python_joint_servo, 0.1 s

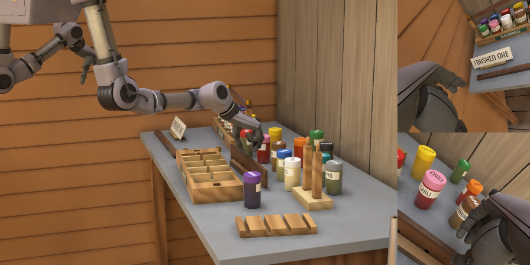R joints 2 8 83 -11 -47 33, 500 -368 90, 8 0 -100, 90 -42 7, 23, tips 15 28 124, 22 66 125, 5 66 125, -11 40 66, -27 38 60. L joints -13 12 135 8 -85 8, 385 300 266, 0 0 -100, -100 0 0, 96, tips 15 12 123, 26 -105 124, 5 -106 125, -16 -106 122, -40 -102 103. Torso joints 654. Base. Camera -840 -1558 588, 67 70 -24, 72 -69 -3
right.servo_j([0.028, 0.137, 1.445, -0.197, -0.825, 0.576])
right.gripper.move(0.023)
right.move_thumb(0.015, 0.028, 0.124)
right.move_index(0.022, 0.066, 0.125)
right.move_middle(0.005, 0.066, 0.125)
right.move_ring(-0.011, 0.040, 0.066)
right.move_little(-0.027, 0.038, 0.060)
left.servo_j([-0.219, 0.205, 2.351, 0.133, -1.476, 0.144])
left.gripper.move(0.096)
left.move_thumb(0.015, 0.012, 0.123)
left.move_index(0.026, -0.105, 0.124)
left.move_middle(0.005, -0.106, 0.125)
left.move_ring(-0.016, -0.106, 0.122)
left.move_little(-0.040, -0.102, 0.103)
torso.move(0.654)
base.move(0.000, 0.000, 0.000)

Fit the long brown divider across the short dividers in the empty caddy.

right.servo_j([0.031, 0.134, 1.418, -0.205, -0.801, 0.583])
right.gripper.move(0.018)
right.move_thumb(0.015, 0.031, 0.124)
right.move_index(0.022, 0.062, 0.125)
right.move_middle(0.005, 0.063, 0.125)
right.move_little(-0.027, 0.038, 0.059)
